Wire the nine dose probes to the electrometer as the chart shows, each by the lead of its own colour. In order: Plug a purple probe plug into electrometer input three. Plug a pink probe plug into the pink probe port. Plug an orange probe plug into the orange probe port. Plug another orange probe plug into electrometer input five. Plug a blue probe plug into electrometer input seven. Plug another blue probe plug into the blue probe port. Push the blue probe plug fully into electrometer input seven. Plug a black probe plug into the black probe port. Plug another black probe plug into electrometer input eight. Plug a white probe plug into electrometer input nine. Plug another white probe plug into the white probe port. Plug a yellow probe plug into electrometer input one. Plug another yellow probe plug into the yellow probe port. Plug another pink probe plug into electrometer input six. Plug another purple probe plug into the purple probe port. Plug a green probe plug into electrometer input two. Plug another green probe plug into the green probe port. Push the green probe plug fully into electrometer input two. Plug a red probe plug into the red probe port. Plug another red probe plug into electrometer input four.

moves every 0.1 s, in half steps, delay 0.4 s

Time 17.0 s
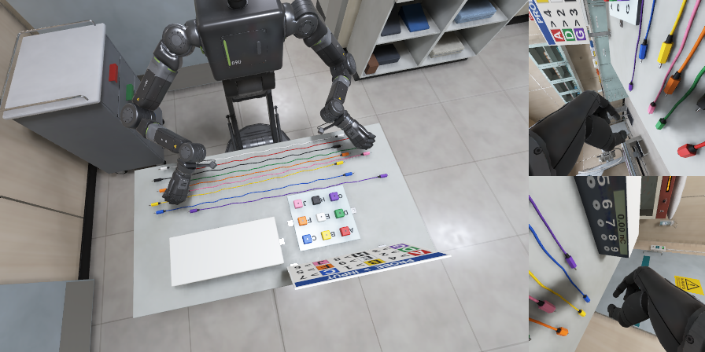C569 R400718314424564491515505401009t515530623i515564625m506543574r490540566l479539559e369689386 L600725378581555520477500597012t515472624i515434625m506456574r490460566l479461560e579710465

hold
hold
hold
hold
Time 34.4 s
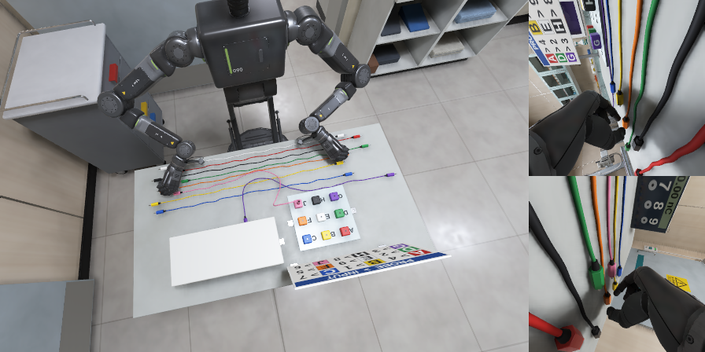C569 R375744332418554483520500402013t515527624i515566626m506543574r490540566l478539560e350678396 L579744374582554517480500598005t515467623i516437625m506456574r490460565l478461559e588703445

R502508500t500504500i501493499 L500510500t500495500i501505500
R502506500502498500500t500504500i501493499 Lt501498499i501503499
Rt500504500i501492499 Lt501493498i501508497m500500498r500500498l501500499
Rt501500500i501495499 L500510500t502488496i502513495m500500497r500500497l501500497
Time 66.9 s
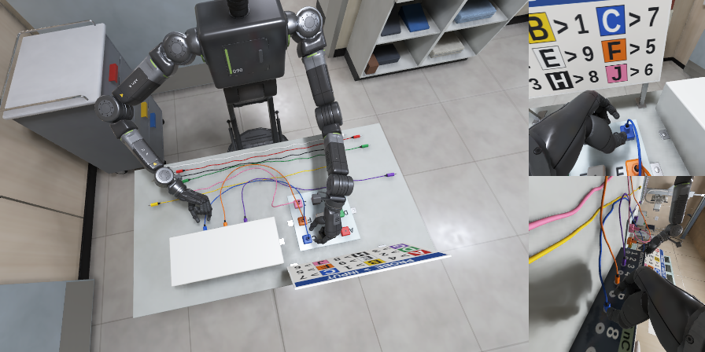C569 R427734297515555417598500518015t514526624i515567626m506543573r490541564l479539558e353673386 L536726281451585481463500593016t514475624i515431625m506456574r490460566l478460557e554697391

R459478549500538500500 L533482587512504464500
R458480546500538500500 L529486588512504464500
R458484542500536502500 L525492587511504466500
R457486540500538502500 L525496587511504466500
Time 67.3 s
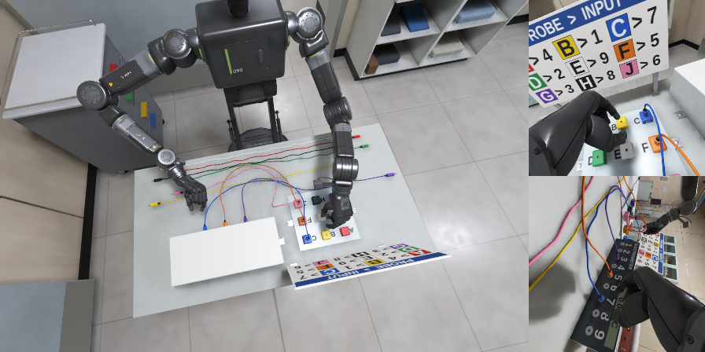C569 R421726307494554416600500493013t515527624i515567626m506543574r490541565l478539559e348659389 L548718295473595488465502594013t515473624i515433626m506456574r490460566l478461559e563698397

R455490538500538500500 L523500585512504464500
R454492535500538500500r500499501 L521502586514504464500
R454494535500538500500 L519504586514504464500
R454494533500538500500 L519506586512504464500
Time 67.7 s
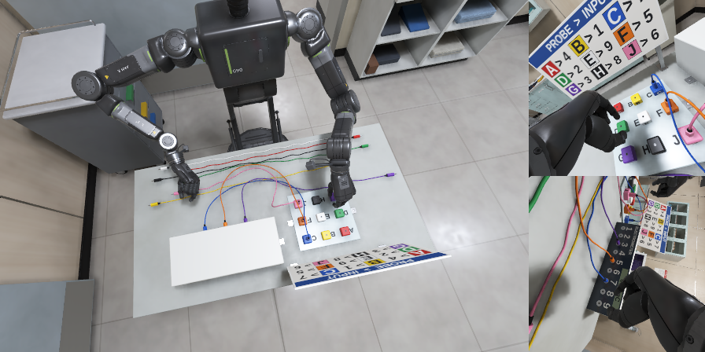C569 R411722317471554421594500465013t515527624i515567626m506543574r490541565l478539559e344655396 L554716313499600495469504595013t515473624i515433626m506456574r490460566l478460559e572700406

R453496531500538502500 L519508586512504464500e534490542
R451498531500538502500 L519510586512504464500
R451502531500538500500 L519512586512504464500
R449504530500538500500 L516516589514504464500
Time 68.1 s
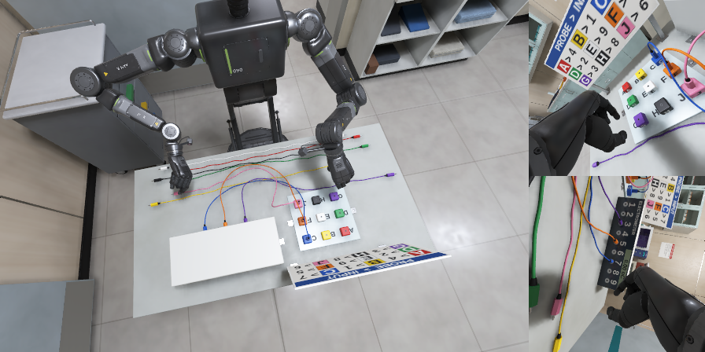C569 R400721325450555432580499441013t515527624i515567626m506543574r490540566l478539559e342654400 L560716332525597503473505596013t515473624i515433626m506456574r490460566l478460559e579700415

R449504528500536500500 L516516589513502466500
R445506529502538502500 L518518590511502466500
R443508529502538502500 L518522592512504464500
R445512527500536500500 L518526590512504464500
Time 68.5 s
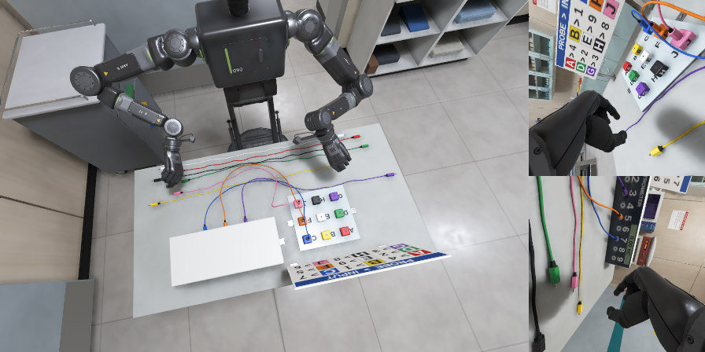C569 R389721331435555447563499423013t515527624i515567626m506543574r490540566l478539559e342654401 L564718348548588508476504597013t515473624i515433626m506456574r490460566l478460559e586699424

R452518525500532500500 L516528581510502470500e503510554
R459520520500528502500 L512528568509502475500e492522558
R473520513500520502500 L509528547506500483500e488520547
R484518507500510500500 L507524526504500491500e491514533
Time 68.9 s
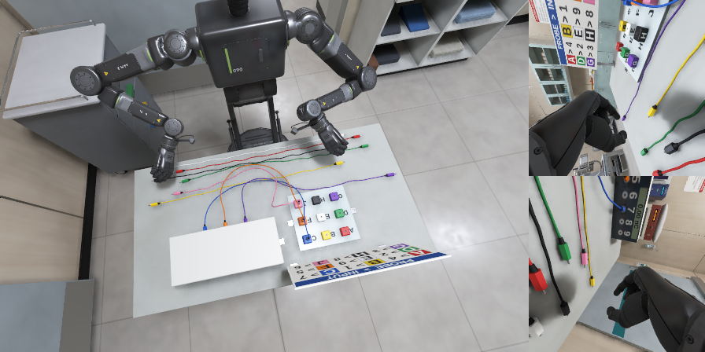C569 R377722339423554466540500408013t515527624i515567626m506543574r490540566l478539559e341654402 L568721368569571513479503598013t515473624i515433626m506456574r490460566l478460559e591697434

R494512501502504500500 L504516511503500496500
L502506502500500498500
hold
hold
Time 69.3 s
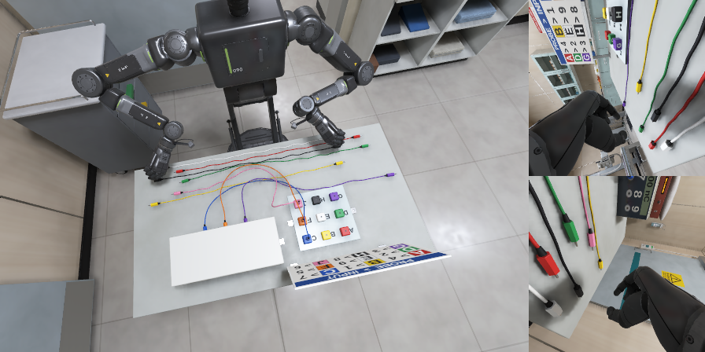C569 R367727344418554483520499402013t515527624i515567626m506543574r490540566l478539559e342656401 L571727384582556515481501598013t515473624i515433626m506456574r490460566l478460559e591700446

hold
hold
R500500498 L503500496
L503502495
R502500498
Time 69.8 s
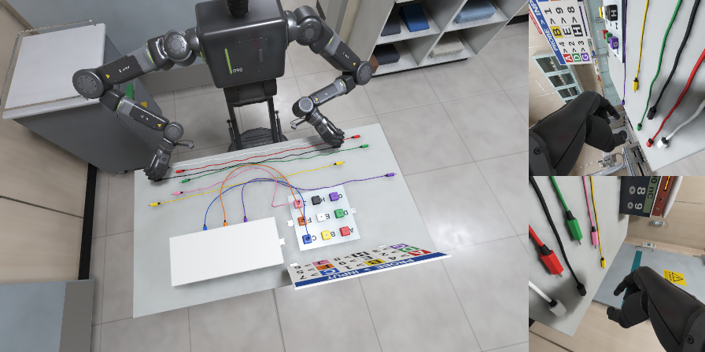C569 R367728344417554484519500402013t515527624i515567626m506543574r490540566l478539559e342656401 L572728385582554515481500598013t515473624i515433626m506456574r490460566l478460559e590701448

R502500498
hold
hold
R502514498 L500514500t500497500i500503500e491510512
R502530498 L500532500t500498500i500504499r500500499l501500500e483518523
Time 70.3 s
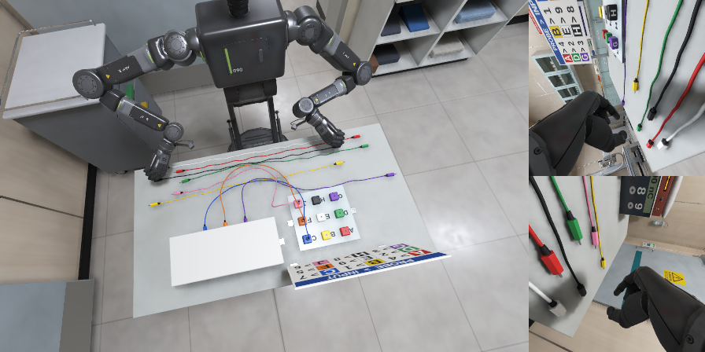C569 R367728344418554484519500402013t515527624i515567626m506543574r490540566l478539559e342656401 L572729384582554515481500598013t515473624i515433626m506456574r490460566l478460559e590701448

R504544501 L500548498502502500500t500500501i500502500r500500499l501500501e485516523
R504552501 L500554498500504500500t500499500i500503499
R504552499500498500500e516524473 L500554498t501493498i501507498m500500498r500500498l500500499
R502544500 L502548500t500497499i500502499m500501500r500500501l500501500
R502528498 L502534502t500493499i500505499m500500499r500500499l500500499
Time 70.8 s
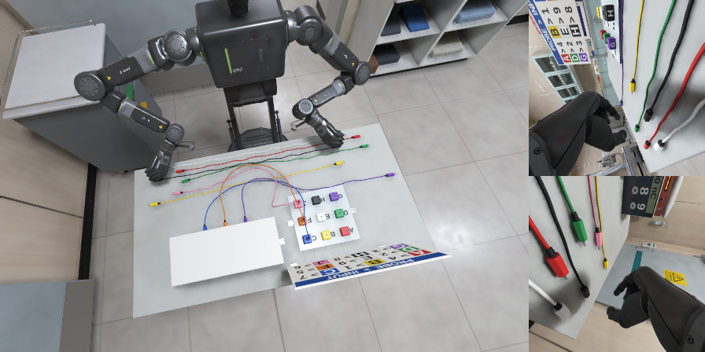C569 R367731344417554484519500402013t515527624i515567626m506543574r490540566l478539559e343658399 L572731384582555515481500598012t515472624i515434626m506456574r490460566l478460559e588703450

R502520500 L500520502t500491498i501507498m500500497r500500497l500500497
R500512500 L499512504t501490497i502510497m500500497r500500497l501500497
R500508500t500502500i500495499 L501508504t500505502i499494502m500500502r500500502l500500501
R502508498t500504500i500493499 L501512504t501502501i500498501r500500503
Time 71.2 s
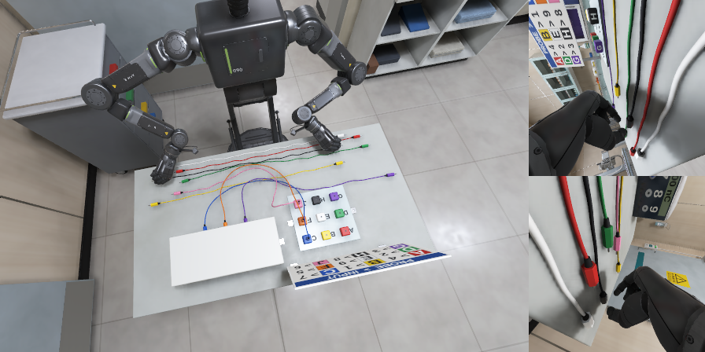C569 R367742344418554483520500402013t515527624i515567626m506543574r490540566l478539559e346663394 L572743384583554514483500599004t516467623i516441624m506456573r490460565l479461559e586705453

R502510498t500504500i501494500 L502516502t502496499i501505499m499500500r500499500l500499500
R502508498t500504500i500496500 L502512500t501488496i502512496m500500497r500500497l501500497
Rt500503500i500496500 Lt502490497i502510497l501500497
R502504500t500504500i500495500 Lt502489496i502511496m500500497r500500497l501500498
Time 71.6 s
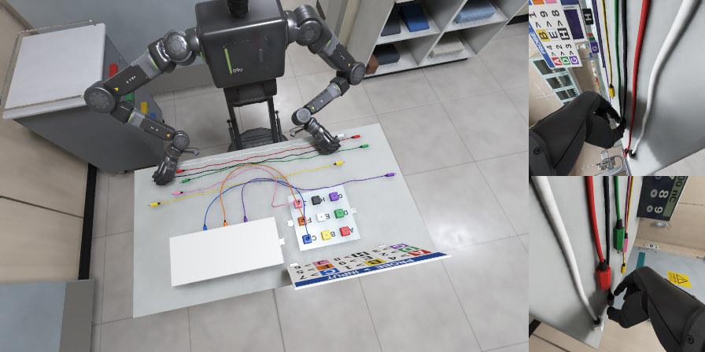C569 R367746344418554483520500402012t515527624i515566626m506543574r490540566l478539559e347665393 L571746384583554514483501599000t515463623i516442624m507456571r490460563l479461557e585706454

Rt501500500i500497500 L502508500t502490497m500500497r500500497l500500498
Rt501505499i501494498r500500499 Lt502489497i502513496m500500497l500500498
Rt501510497i502489496m500500497r500500497l501500498 Lm500500497r500500497l500500498
Rt502514495i503485494
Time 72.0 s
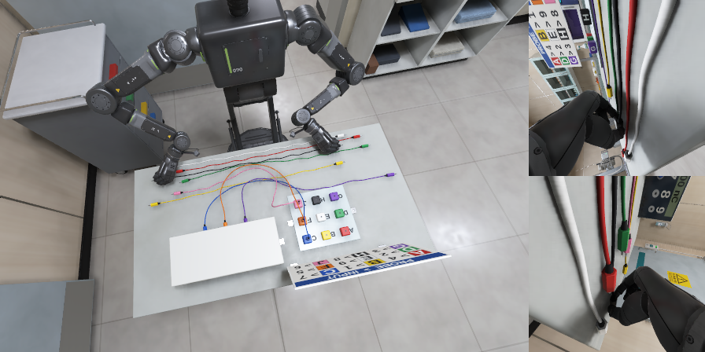C569 R367747344418554483520500402006t515531624i515561626m506543574r490540566l478539559e347666392 L571747385583554514483501599002t514465623i515439625m506456571r490460563l479460557e585706454

Rm500500497r500500497l501501497 Lm500500497r500499498l500499498
Rt502513496i503484494m500500497r500500497
Rm500500497r500500497l500500498
R502502500t501514496i503483494m500500497r500500497l500500498 Lt502487496i502513496m500499498r499499499l500499499
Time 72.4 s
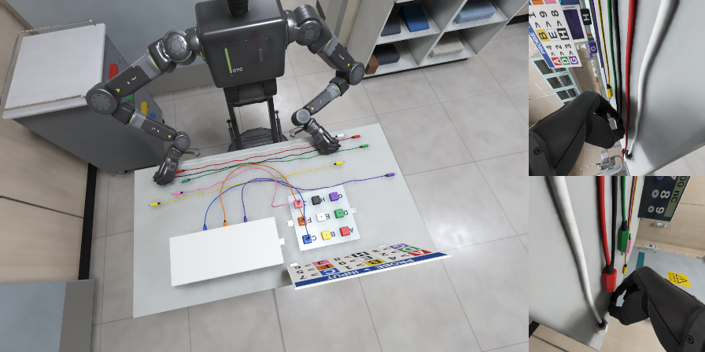C569 R367747344417554483520499402005t515532624i515560626m506544574r490540566l478539559e347666392 L571747385583554513483502599002t514465623i515439625m507456568r491460560l479460554e585706454

R504490501m500500497r500500497l500500498 L502496498t503487495i503514495
R508476502502498498500i503482493m500500497l500501498 L501480496504500503500t503486495i503515495l500499499
R513456499500490500500t501513496i502486495m500500497r500501497l500501498 L501460484500500510500r500499499
R517442495500482500500t501509498i501492498m500500497l500501498 L499448473496498520500t501491498i501510497
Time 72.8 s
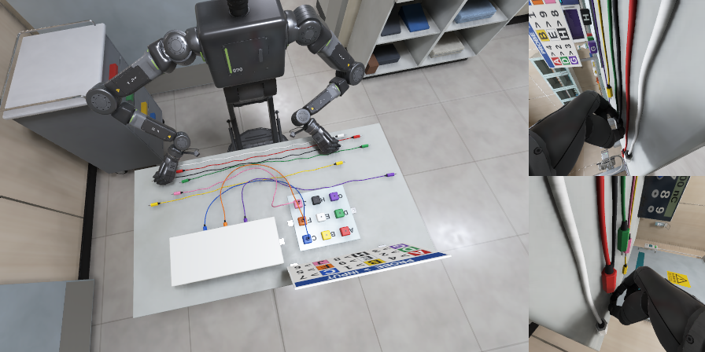C569 R367747344417554483520499402003t515534624i516559626m506544569r490540562l479540556e347666392 L571747385583554514483502599002t514465624i515439625m507456565r491459558l479459552e584706454

R524436493500472500500t501507498i501494498 L498444463492496527500t501495499i500506498r500498499
R531436488500466500500i501493498m500501498r499502499 L497444454489496532500e514484474
R539442482500464500500m500501499 L497450448489496534500r500499500
R546450477500462500500t500509498 L495454444490496537500m500500501l500500501
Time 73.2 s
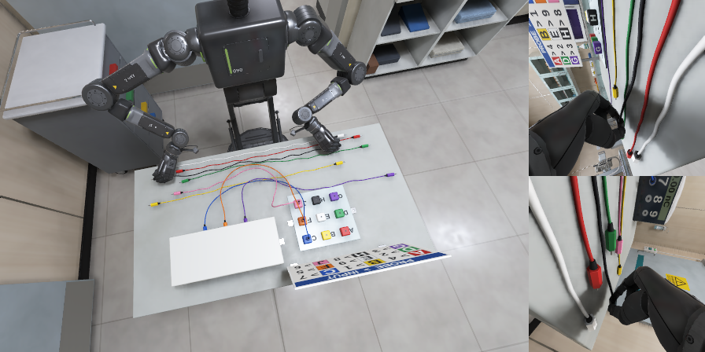C569 R369741344419554479525500403003t515533624i516557625m507544566r490540558l479541553e346663395 L571742383580558514483500599002t515464623i517440625m507455563r490458557l478458551e586705453

R549460471500462500500 L494460441490496537500
R550468468500462500500 L494462441488498536500
R550478466500462500500t501510497i502490497 L492470443488496536500
R551484464500462500500t501512496i502488496r500501499 L492472443490496537500
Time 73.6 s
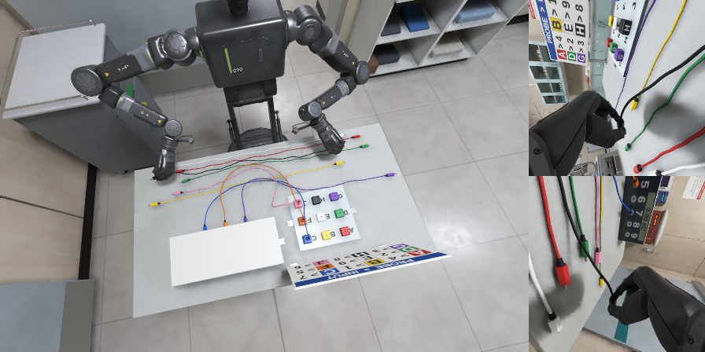C569 R376728340426555460547500412004t515533624i516558626m507545563r490542557l478541552e341655403 L569732373564576511479503598003t516465624i516440625m507455563r490457556l478458551e588703448

R547492461500462500500t501513495i502487495l500500499 L492476443490496537500
R548498457500462500500t501515495i502485494 L490478443488496536500
R548504457500462498500t502516495i503484494m500500499 L488482442488496536500
R546508457500460498500 L486484442488496536500
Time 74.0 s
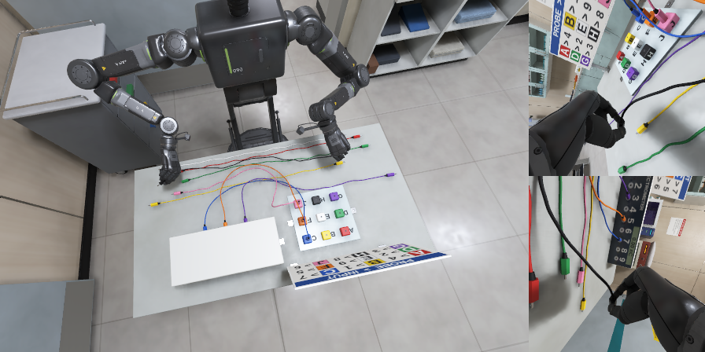C569 R387722333440554441570500429003t515533624i516558626m507545563r490542557l478541552e340651406 L566725361540591506476504597003t516465624i516440625m507455564r490457556l478458552e587703442

R542514456500460500500 L484488441488496536500t499493498r500500501
R540516453500462500500 L481492443488496536500
R539520451500462498500t501514495i502487495 L479496443488496536500
R537522452500464498500t501515495i502485495 L479500444489496534500
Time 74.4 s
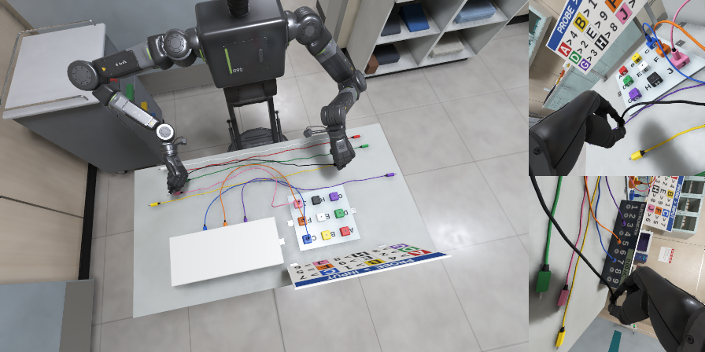C569 R398722323459554427587500451003t515533624i516557625m507545563r490543556l478541551e340652405 L563721348514599500472504596003t516465624i516440625m507455564r490457556l478458552e584705436

R529520461500470500500t500514495i501487495 L481502455492498529500
R521516470500476500500t500508497i500492497 L484504468493498523500t501494498
R518512475498480500500t500507498i500493498 L487504475494498519500
R517514477500482500500m500500501 L486506477494498517500
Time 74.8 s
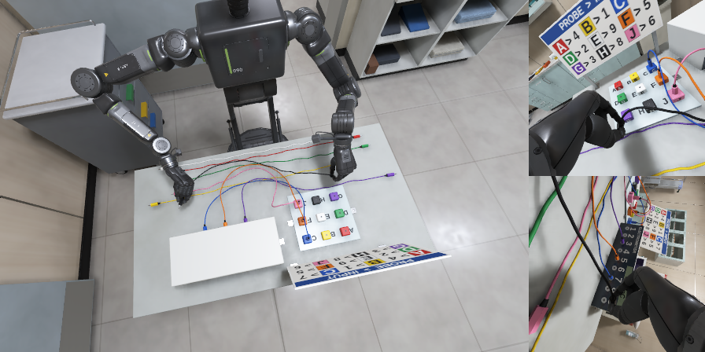C569 R407727313481555418597500477003t516534624i517558625m507545563r490543556l478541551e342655399 L557720335487599492468503595003t515465624i516440625m507455564r490457557l478458552e579708430

R515514479502484502500r500500501l501500501e509554506 L488506481495498513500
R510512482500488500500 L491508486496498511500
R503508484498490500500 L490508488496498509500
R501504486498492500500 L492508490496498509500
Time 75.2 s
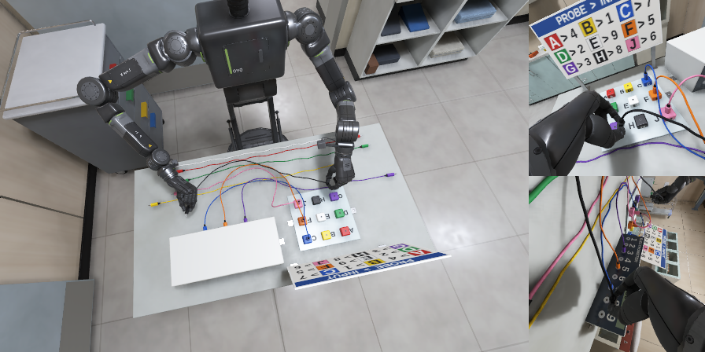C569 R412730306496554416600500495004t515533624i516558626m507545562r490543556l478541551e345660394 L553720328471595488466502594003t515465624i516440625m507455564r490457557l478458552e574710426

R505502485498492500500 L492506490496498509500
R510506484500490500500 L492506488498500510500
R508506483500490500500 L492508488498500510500
R509510475500488500500 L489516485495498513500
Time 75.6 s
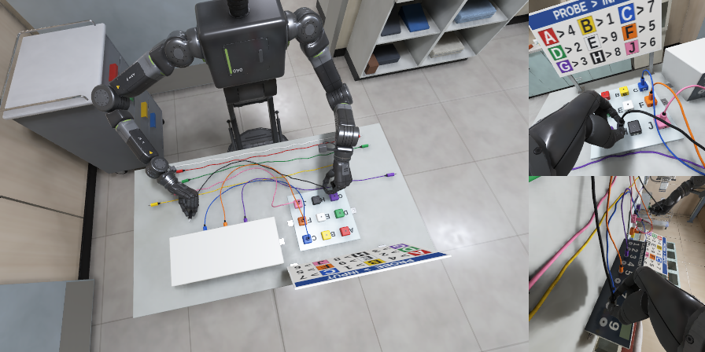C569 R414734302503555416600500504004t515533624i516558626m507545563r490543557l479541552e347673397 L550722324463592484465502594003t515465624i516440625m507455564r490457557l478458552e571712425

R512516464500482500500 L481528482494498517500
R513514460500484500500 L483534484497498516500
R509510467500492500500 L489532492
R506504481 L494520499
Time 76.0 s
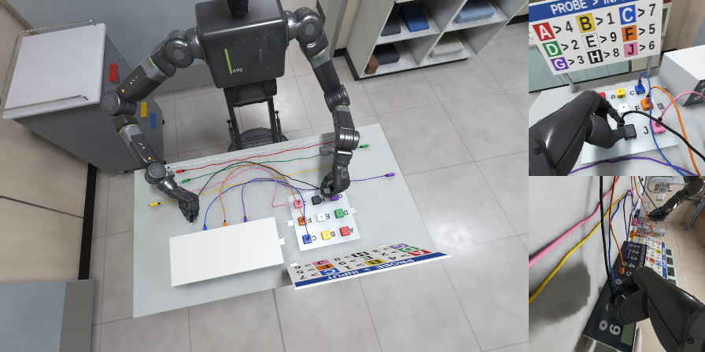C569 R415735298509554417599500511004t515533624i516558626m507545563r490543557l479541552e350680397 L548724321457588482464501593003t515465624i516440625m507455564r490457557l478458552e569713424

R504498493 L500506502498500500500
L502500502
hold
R500498502
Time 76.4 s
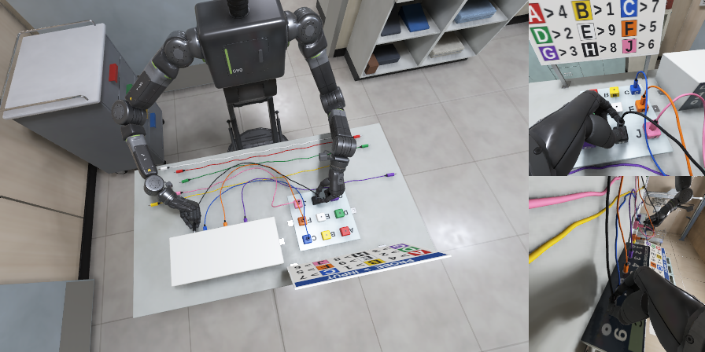C569 R417739290517555418598500520004t516533624i516558626m507545563r490543557l479541552e357688392 L544731318449584480463499593003t515465624i516440625m507455564r490457557l478458552e565716425

hold
hold
L501496504
hold
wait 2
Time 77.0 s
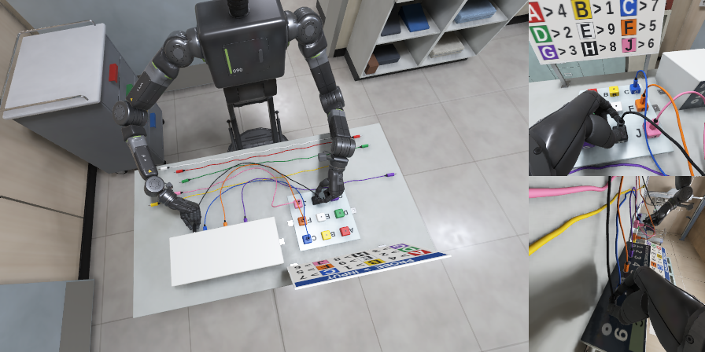C569 R418739290517555418598500520004t516533624i516558626m507545563r490543557l479541552e358688391 L544731318450584480463500593003t515465624i516440625m507455564r490457557l478458552e564716426

R504496499t499508498i501491497 L502502502t502492498
R505496497t500509497i502490496r500500499 L504504503i501507498r500500499l501500499
R505498495t500510497i502489496l500500499 L504508503t502491497m500500499
R504498493t500511497 L502508500t501492497
R504496491m500500499 L500510500
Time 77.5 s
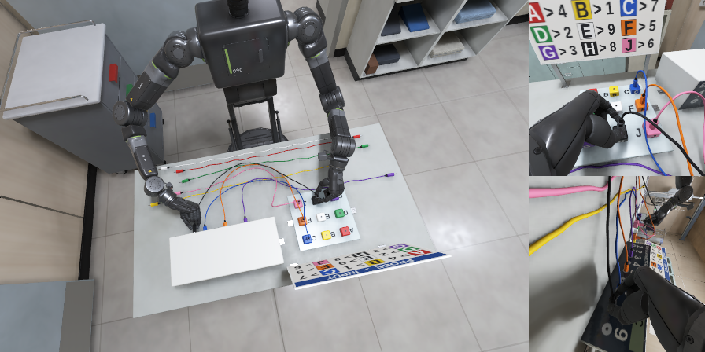C569 R417739290517555418598500520004t516533624i516558626m507545563r490543557l479541552e358688391 L544731318450584480463500593003t515465624i516440625m507455564r490457557l478458552e564716426

R504496491 L500508502i501508498
Rt500512497 L500506502
Rt500514496i502487496
Rt500516495i502485495 L502502500t500491497i501509497
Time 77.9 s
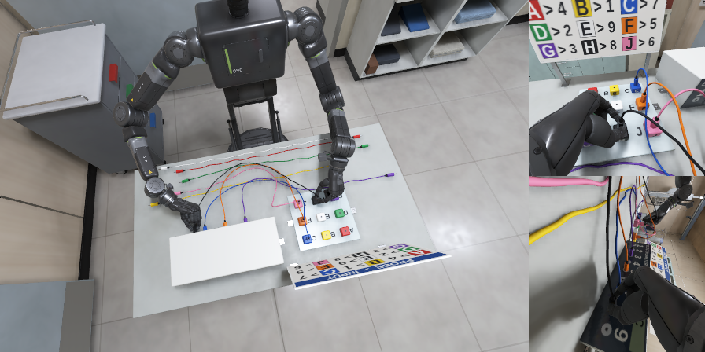C569 R418739288517555418598500520003t515533624i516557625m507545563r490543556l478541551e359688390 L544733319450584480463500593002t516464624i516440625m507455563r490457556l479458551e564716426

Rt500518494i503483494 Lt501489497i502511497
R501498494t501521492i504479491 L502502500t501485495i502515495
R502498492t501523491i504478490 L502512502t501483494i503517494
R502496490 L500520502t501481493i503519493
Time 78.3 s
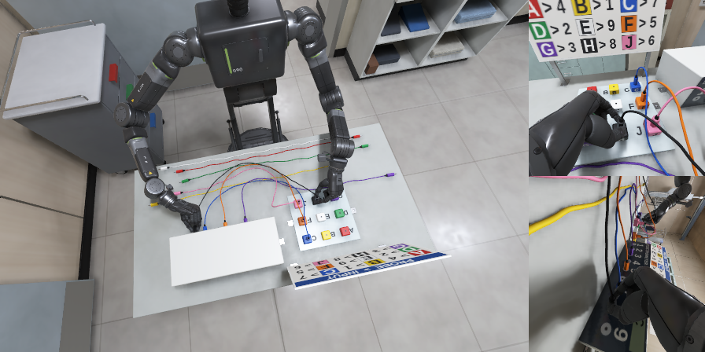C569 R418738288517555418598500520003t516534624i516558625m507545562r490543556l478541551e360688389 L544734319450584479463501593002t516464623i516440625m507455563r490457556l479458551e564717427

Ri504478490 L500518502t502480492i504520492
hold
hold
hold
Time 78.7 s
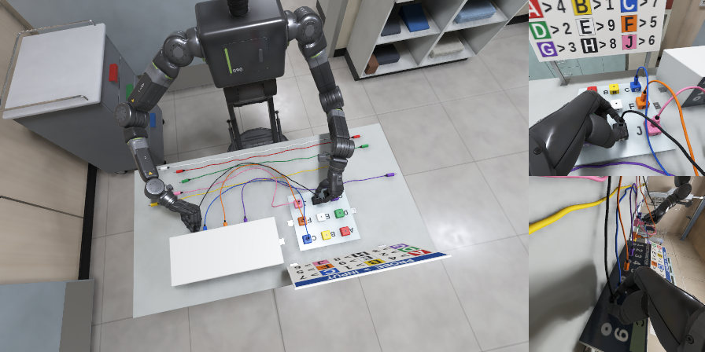C569 R418739288517555418598500520002t516534624i516557625m507545562r490543556l478541551e360689389 L544734319450584479463501593001t516464623i516440625m507455563r490457556l479458551e564717427

hold
R503496486
R502496480
Rt500521492i502479491
